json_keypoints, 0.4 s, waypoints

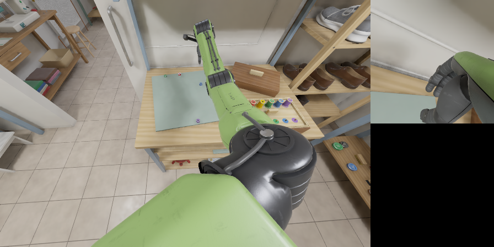R 649 -554 985, -1 -1 -100, 61 -79 0, 30, tips 15 25 124, 24 69 125, 6 69 126, -10 40 66. Base. Camera 106 -41 1427, 43 -31 -85, -59 -81 0
{"arm": {"points": [650.3, -553.3, 1105.0, 634.3, -534.8, 985.0, 664.4, -574.1, 985.1], "thumb": [15.0, 24.5, 124.5], "index": [23.6, 68.8, 125.5], "middle": [5.9, 69.3, 125.6], "ring": [-9.8, 40.5, 66.3]}, "base": [0.0, 0.0, 0.000]}

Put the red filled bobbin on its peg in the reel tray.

{"arm": {"points": [649.3, -555.0, 1105.5, 633.3, -536.6, 985.4, 663.2, -575.8, 985.5], "thumb": [15.1, 24.2, 124.5], "middle": [5.7, 68.7, 125.2]}, "base": [0.0, 0.0, 0.126]}
